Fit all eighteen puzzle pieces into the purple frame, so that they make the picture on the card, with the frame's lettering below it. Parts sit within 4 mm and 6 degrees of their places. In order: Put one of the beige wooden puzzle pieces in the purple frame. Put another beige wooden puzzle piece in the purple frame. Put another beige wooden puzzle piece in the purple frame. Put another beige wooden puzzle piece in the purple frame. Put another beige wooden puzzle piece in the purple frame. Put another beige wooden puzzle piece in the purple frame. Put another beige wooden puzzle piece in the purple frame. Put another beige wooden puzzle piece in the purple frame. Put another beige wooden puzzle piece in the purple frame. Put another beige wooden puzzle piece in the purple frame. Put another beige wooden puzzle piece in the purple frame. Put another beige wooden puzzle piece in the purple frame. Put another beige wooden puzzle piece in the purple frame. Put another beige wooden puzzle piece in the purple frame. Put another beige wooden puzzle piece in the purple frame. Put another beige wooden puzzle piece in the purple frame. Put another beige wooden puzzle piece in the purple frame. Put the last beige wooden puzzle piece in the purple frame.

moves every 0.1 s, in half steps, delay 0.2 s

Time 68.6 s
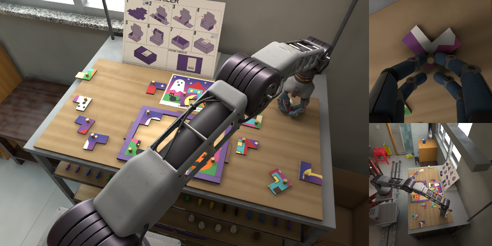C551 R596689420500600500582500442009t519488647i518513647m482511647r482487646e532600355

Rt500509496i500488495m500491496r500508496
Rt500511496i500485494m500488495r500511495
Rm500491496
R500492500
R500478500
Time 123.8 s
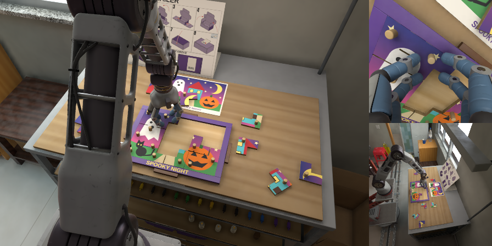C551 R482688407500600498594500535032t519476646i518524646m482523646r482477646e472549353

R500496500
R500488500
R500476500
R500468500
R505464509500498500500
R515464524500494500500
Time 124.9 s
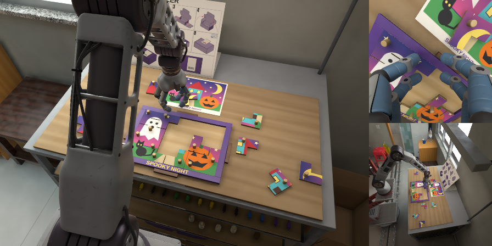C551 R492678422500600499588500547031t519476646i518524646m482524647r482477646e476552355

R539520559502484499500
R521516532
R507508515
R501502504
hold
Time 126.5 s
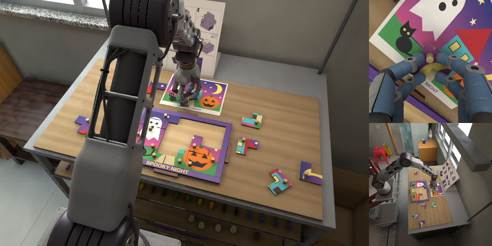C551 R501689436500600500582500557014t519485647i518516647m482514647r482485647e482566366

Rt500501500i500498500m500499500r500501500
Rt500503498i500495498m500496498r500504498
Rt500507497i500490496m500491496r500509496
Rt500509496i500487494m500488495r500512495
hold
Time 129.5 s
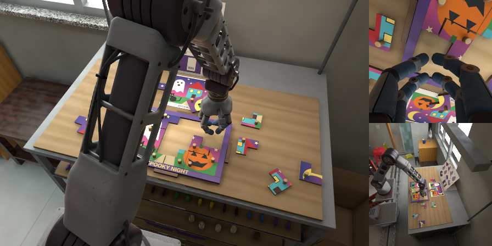C551 R523679387500600501403500476003t519490646i518510646m482509647r482490646e493543337

hold
R499502498500498500500
hold
hold
R496490514500504500500t500498500i500502500m500503500r500498500
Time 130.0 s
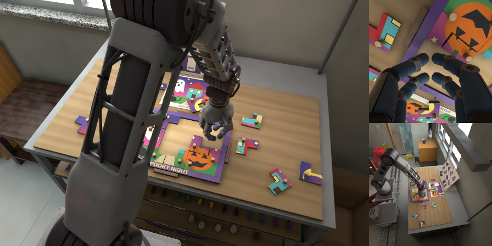C551 R523681385500600500406500466003t519490646i518510646m482509647r482490646e493543336

R492482530500510500500t500494500i500506500m500506500r500494500
R482480562500518500500t500491500i500509500m500509500r500491500
R471488587500526500500t500489500i500511500m500511500r500489500
R460494614500534500500t500491500i500510500m500510500r500490500
R456498628500540500500
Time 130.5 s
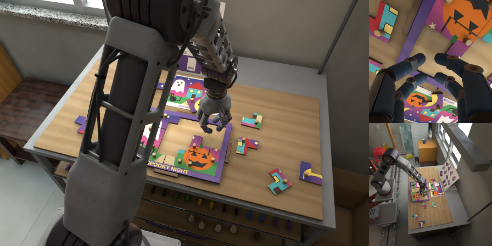C551 R520678396500600500403500477019t519482646i518518646m482517647r482482646e490544340

R454504635500542500500
R455510631500540500500
R461514613501534502500
R469516591501528502500
R480518561503520500500
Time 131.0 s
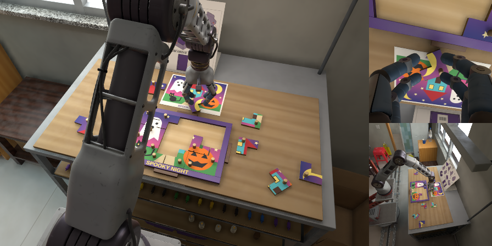C551 R509679427500600499401500510031t519476646i518524646m482524647r482476646e485557358

R487520537502512499500
R496514517
hold
R500500500501500502500
hold
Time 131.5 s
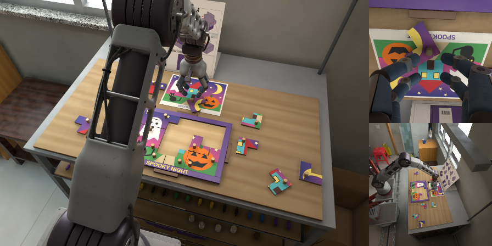C551 R506682436500600500402500520032t519476646i518524646m482524647r482476646e484564364

hold
hold
R502510499t500503500i500498500m500497500r500503500
R503522497t500504500i500496500m500495500r500504500
R502530496500502500500t500504500
R500526497t500504500i500496500m500495500r500504500
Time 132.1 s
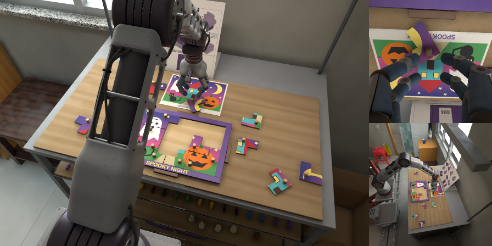C551 R506683436500600500402500520030t519478646i518524646m482523647r482477646e485564364

R500520497t500504500i500496500m500495500r500504500
R502512499t500504500i500496500m500495500r500504500
R500506500t500504500i500496500m500495500r500504500
Rt500504500i500496500m500495500r500504500
Rt500504500i500496500m500495500r500504500
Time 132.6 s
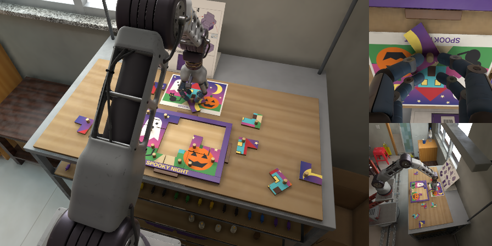C551 R506688436500600500402500521017t519484646i518518646m482516647r482483646e485566365

Rt500504500i500496500r500504500
Ri500496500r500504500
Rt499500500i500501500r500501500
Rt500503499i500495498m500495498r500504499
Rt500506497i500490496m500490496r500508497
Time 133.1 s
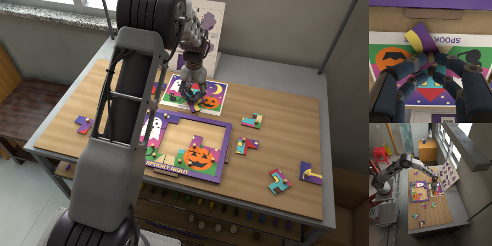C551 R506689436500600500402500521009t519488647i518514647m482510647r482488646e485566366

Rt500509496i500487495m500487494r500511495
R500492500
R500480500t500509496i500488495r500508496
R500466500
R500458500
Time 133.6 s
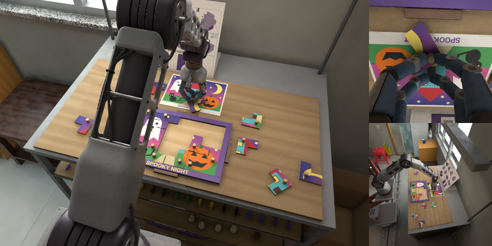C551 R506688436500600500402500521007t518489646i518512646m482504644r482492644e485566365

R503458497500506500500
R506466492500516500500
R513478481500536500500
R518486469500558500500
R525490455500580500500
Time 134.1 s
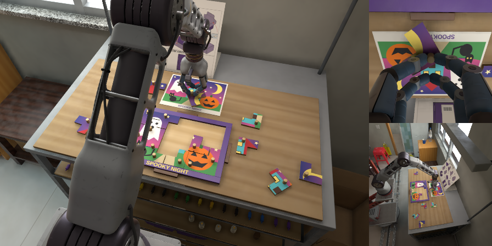C551 R507679435500600500404500528007t518489646i518512646m482504644r482492644e485560361

R529496444498598501500
R530500439498606501500
R529500434500610500500
R525500433500610500500
R523500431500612500500
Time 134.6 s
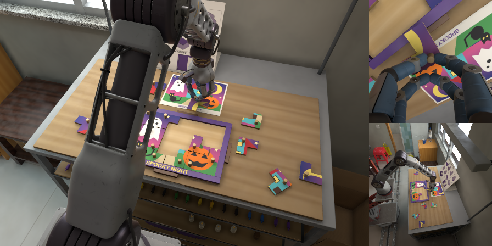C551 R513677422500600500450500586007t518489646i518512646m482504644r482492644e488554353

R520500434500610500500
R516498432500610500500
R512500433500610500500
R510500434498612501500
R507500437498610501500
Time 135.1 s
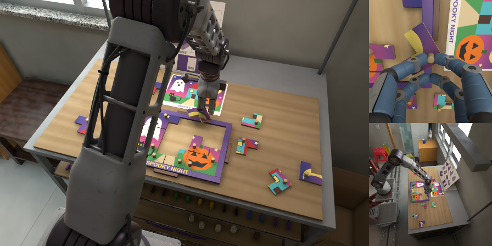C551 R519677405500600501541500591007t518489646i518512646m482504644r482492644e490547344

R505500441500610500500
R502500443500610500500
R504500445500612500500
R503500448500612500500
R503504453500610500500
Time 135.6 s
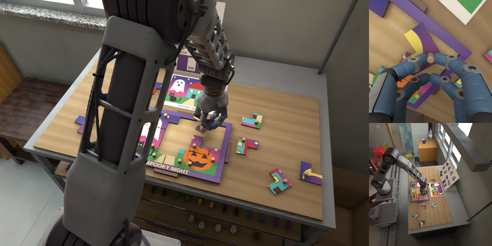C551 R520677390500600500598500519007t518489646i518512646m482504644r482492644e491542336

R502508459498600501500
R503510466498586501500
R504512476500564500500
R503514485500542500500
R502512493500522500500
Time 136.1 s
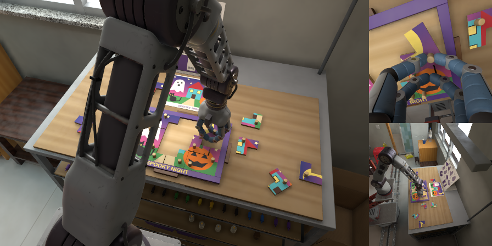C551 R521679380500600500579500439007t518489646i518512646m482504644r482492644e492540333

R500506497
R499502498
hold
R500500500500500500500
R501502502
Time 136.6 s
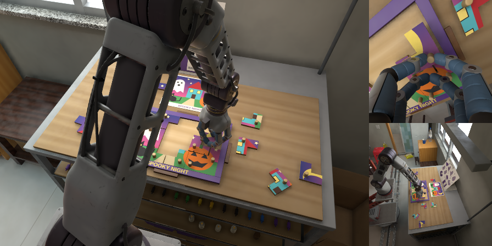C551 R521681378500600500570500429007t518489646i518512646m482504644r482492644e492541333

R506510501501500504500
R507520499504498507500
R507522499
R504520499501498504500
R500516500
R500512500
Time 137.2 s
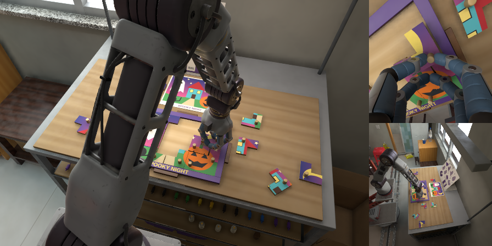C551 R522684378496600502570504429007t518489646i518512646m482504644r482492644e496543335

R502508499
R504504499
R502506499499500493500i499488496
R498508501498500488500i499488496
R496506498i499488496
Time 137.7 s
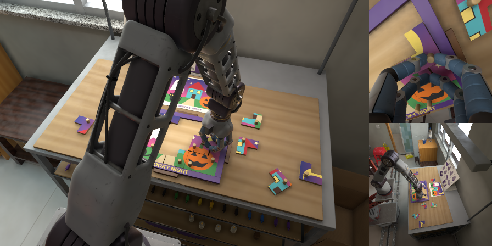C551 R523687378495600501571504429007t518489646i518512646m482504644r482492644e497544336

R498502494i499488495
R499500493i499488495
R499502498i499488495
Ri499488495
Ri499488495
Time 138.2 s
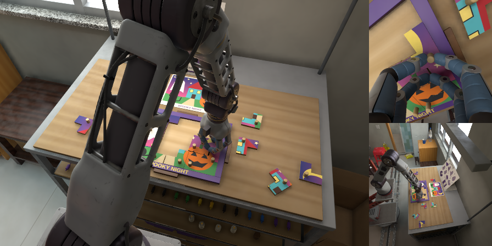C551 R522688377500600501571500429007t518489646i518512646m482504644r482492644e496544337

Ri499488495
Ri499488495
Rt500508497i499488495
Rt500504499i499494498m500496499r500504499
Rt500500499i500499500m500499500r500501500
Rt500500499i500501500m500501500r500499500
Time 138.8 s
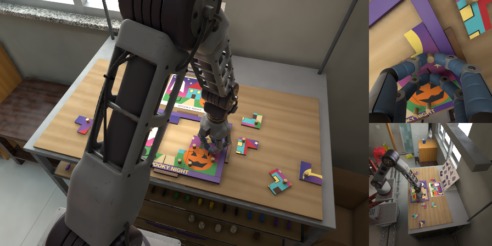C551 R522688377500600501571500429007t518489646i518512646m482504644r482492644e496544337

Rt500500499i500501500
Rt500499500i500501500m500501500r500499500
Ri500501500m500501500r500499500
Rt500495500i500505500m500505500r500495500
Rt500491500i500509500m500513501r500490501
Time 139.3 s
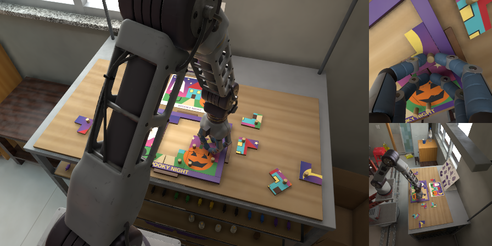C551 R522688377500600501571500429011t518487646i518514647m482506645r482491645e496544337

Rt500490500i500509500m500516501r500488501
Rm500513502r500490502
Rm500508501r500494501
hold
R500502500r500498500
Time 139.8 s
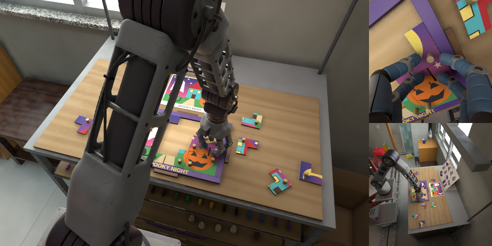C551 R522688377500600501571500429030t518477646i518523647m482521646r482479646e496544337

hold
R500496500t500500501
R500486500
R500476500
R500468500
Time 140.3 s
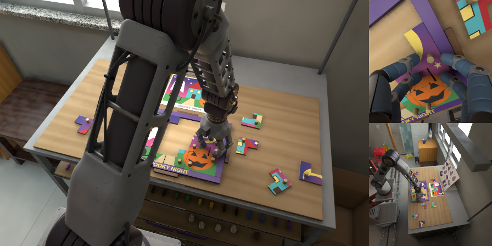C551 R522688377500600501571500429031t518476646i518524647m482523646r482476647e495544336

R507464496500496500500
R519464492500486500500
R543470480499468498500
R570478468499448498500
R596488456498430501500
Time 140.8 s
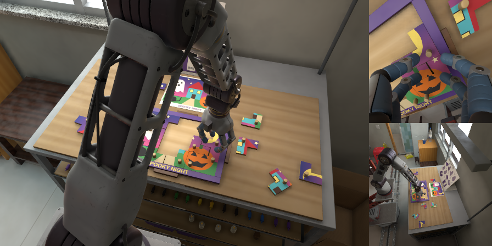C551 R525680376500600501575500434031t518476647i518524647m482523646r482476647e494540330

R617496450498414501500
R628500448500406500500
R632500450499402498500
R632500452499402498500
R631500454499402498500
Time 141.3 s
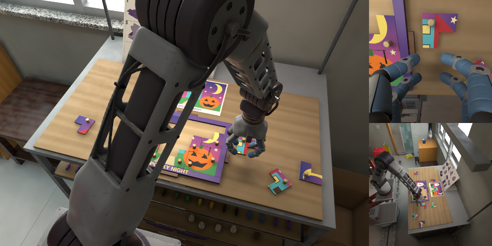C551 R551677365499600501600501495031t518476647i518524647m482523646r482476647e508543324

R629502455499402498500
R629506458499402498500
R618510464499410498500
R598514471500424500500
R570518481502444499500
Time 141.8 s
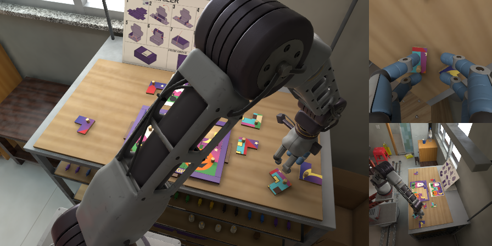C551 R584678354499600500571500570031t518476647i518524647m482523646r482476647e525553319

R547520487500462497500
R525516492499480498500
R510510497499492498500
hold
hold
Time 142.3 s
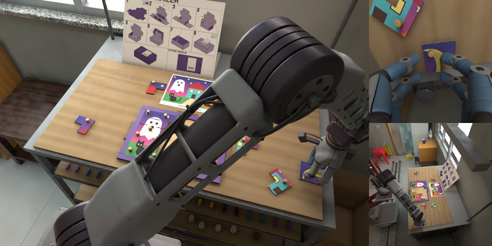C551 R597682350500600500540500591031t518476647i518524647m482523646r482476647e532559318

R498500501500500500500
R498502501t500503500i500498500m500499500r500502500
R498512501t500506500i500495500m500496500r500505500
R501524502500502500500
R501530502t500506500i500495500m500496500r500505500
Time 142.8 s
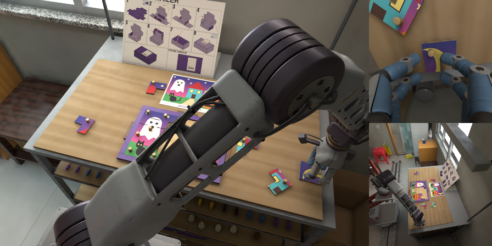C551 R597683350500600500540500592027t518479647i518522647m482523646r482478647e532560318

R501528502t500506500i500495500m500496500r500505500
R500520500t500506500i500495500m500496500r500505500
R500514500t500506500i500495500m500496500r500505500
Ri500495500m500496500r500505500
R500502500i500495500m500496500r500505500
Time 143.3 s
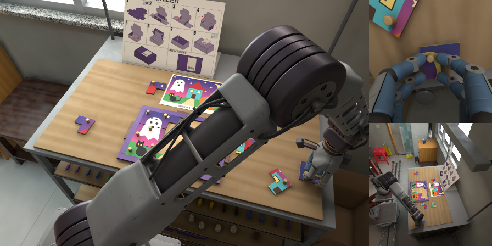C551 R597689350500600500541500591011t518488647i518515647m482517646r482485647e535563319

Rt500501499i500500499m500496500
Ri500500499m500495500
Rt500505498i500493498m500496499r500504498
Rt500509497i500488496m500493497r500509496
Rt500511496i500484494m500490495r500512494
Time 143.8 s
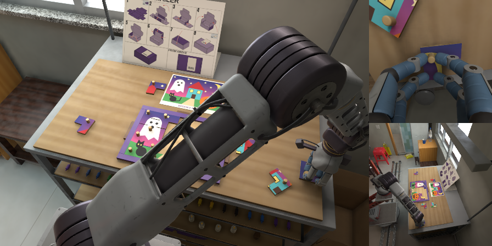C551 R598689350500600500541500591009t518489647i518515647m482511646r482490646e535563319

hold
Rm500494497r500506497
R500494500t500508497i500487495m500496498r500504498
R500480500i500488496r500504499
R500466500t500507497m500497499r500503499
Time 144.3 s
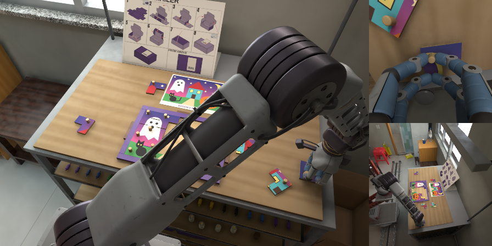C551 R597689350500600500541500591007t518491647i518513647m482508644r482495644e535563319

R500458500i500489496
R493458504500504500500i500490496m500498499r500502499
R482464510500510500500t500506498m500499500r500501500
R458474525500524500500t500505498i500491497
R431482539500540500500i500492497m500499500r500501500
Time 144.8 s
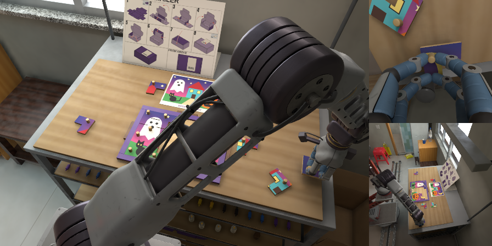C551 R596680351500600500544500590007t518490647i518514647m482508645r482495644e530557318

R403490555500556500500t500505498m500500499r500499500
R382496564501568502500t500504498i500494498m500501500
R370498572501574502500m500502500r500498500
R367498574501576502500m500501500r500499500
R367500577500576500500t500507497i500490496m500497499r500503499
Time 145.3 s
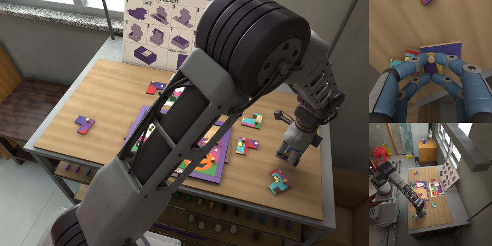C551 R572677364500600500580500560008t518490647i518514647m482509645r482494645e517549324

R367500577500578500500t500509496i500487494m500493497r500507497
R365502579501578502500t500510496i500485494m500492497r500508497
R365504581501578502500
R375508575501570502500
R396510563501558502500i500487495m500495498r500505498
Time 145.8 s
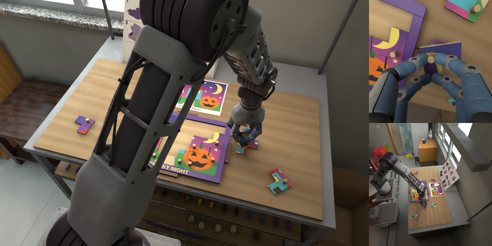C551 R538678384500600500600500498006t518490647i518513647m482508644r482495644e500544334

R426512546501544502500
R452516532501530502500t500508497i500488496m500496499r500504499
R473514517501516502500i500489496m500497499r500503499
Rt500507497r500502499
R498502501500502500500t500506497i500491496m500499499r500501499
